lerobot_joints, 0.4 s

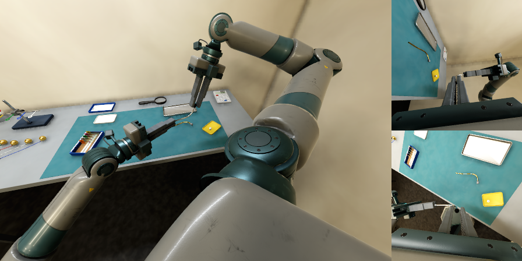R joints 72 103 -50 126 120 -89 -123, 352 -465 213, 14 33 -93, -45 -82 -36, 21. L joints 53 1 -70 109 -114 32 -97, 391 -351 177, -14 -99 -9, 1 -9 100, 4. Torso joints 604. Camera 97 -72 529, 38 -59 -71, -84 -54 0
{"right_j1.pos": 71.5, "right_j2.pos": 102.7, "right_j3.pos": -49.9, "right_j4.pos": 125.6, "right_j5.pos": 119.8, "right_j6.pos": -88.8, "right_j7.pos": -123.2, "right_grip.pos": 16, "left_j1.pos": 52.7, "left_j2.pos": 0.9, "left_j3.pos": -70.0, "left_j4.pos": 109.5, "left_j5.pos": -114.3, "left_j6.pos": 32.0, "left_j7.pos": -96.6, "left_grip.pos": 3, "t1.pos": 603.7}

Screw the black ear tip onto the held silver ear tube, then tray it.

{"right_j1.pos": 72.7, "right_j2.pos": 102.7, "right_j3.pos": -51.0, "right_j4.pos": 125.5, "right_j5.pos": 119.8, "right_j6.pos": -88.9, "right_j7.pos": -137.0, "right_grip.pos": 13, "left_j1.pos": 52.7, "left_j2.pos": 0.9, "left_j3.pos": -70.0, "left_j4.pos": 109.5, "left_j5.pos": -114.3, "left_j6.pos": 32.0, "left_j7.pos": -96.6, "left_grip.pos": 0, "t1.pos": 603.7}
